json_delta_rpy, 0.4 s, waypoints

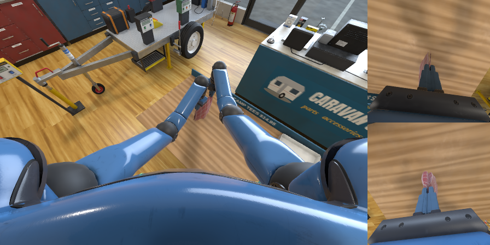R 692 -201 230, 0 0 -100, -69 -73 0, 4. L 578 -92 230, 0 0 -100, 69 73 0, 2. Base. Head 0 62. Camera 95 0 921, 47 0 -88, 0 -100 0

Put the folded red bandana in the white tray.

{"right": {"position": {"x": 0.1, "y": 0.0, "z": 0.5}, "rotation": {"roll": 0.0, "pitch": 0.3, "yaw": -0.2}, "grip": 0.28}, "left": {"position": {"x": -0.2, "y": 0.1, "z": -0.7}, "rotation": {"roll": -0.1, "pitch": 0.0, "yaw": 0.1}}}
